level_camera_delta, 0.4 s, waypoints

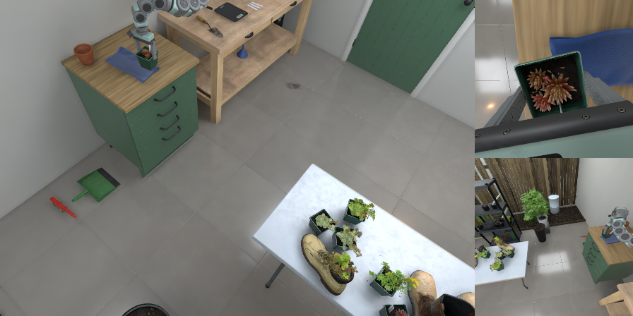R -436 1203 1507, 0 100 0, -90 0 44, 93. Base. Camera 2268, 6 83 56, 100 -7 0

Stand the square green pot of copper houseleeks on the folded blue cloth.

R396521569500516500498 B500500500
